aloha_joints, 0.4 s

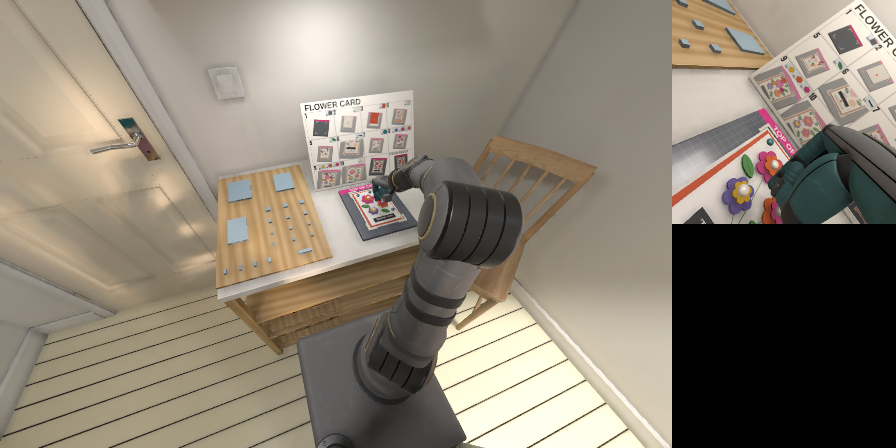R joints 47 12 17 110 42 34 -73, 485 -162 64, 6 0 -100, 98 19 6, 0, tips 19 39 68, 14 41 105, 5 36 63. Torso joints 430. Base. Head -18 50. Camera 13 135 578, 61 -20 -77, -31 -95 0
[0.828, 0.216, 0.297, 1.919, 0.735, 0.593, -1.280, 0.00, 0.019, 0.039, 0.068, 0.014, 0.041, 0.105, 0.005, 0.036, 0.063, 0.430, 0.000, 0.000, 0.000, -0.313, 0.873]

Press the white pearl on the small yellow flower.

[0.833, 0.216, 0.315, 1.985, 0.784, 0.541, -1.334, 0.00, 0.018, 0.038, 0.068, 0.015, 0.041, 0.104, 0.005, 0.036, 0.062, 0.430, 0.000, 0.000, 0.000, -0.311, 0.873]
